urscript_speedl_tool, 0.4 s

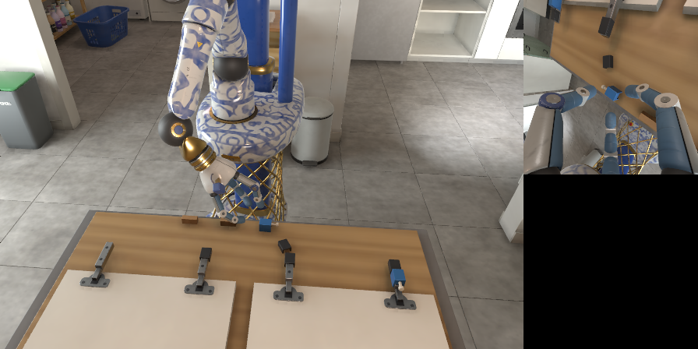R -32 652 691, 61 77 -16, -74 63 21, 49, tips 0 -32 147, 28 16 147, -28 16 146. Base. Camera 1549, 0 62 78, 100 0 0

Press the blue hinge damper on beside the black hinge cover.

speedl(in_tool([-0.047, 0.001, 0.088, 0.12, -0.15, -0.27]), a=5)
rq_move(167)
set_thumb([0.000, 0.000, 0.000])
set_index([0.000, 0.000, 0.000])
set_middle([0.000, 0.000, 0.000])
set_base([0.000, 0.000, 0.000])
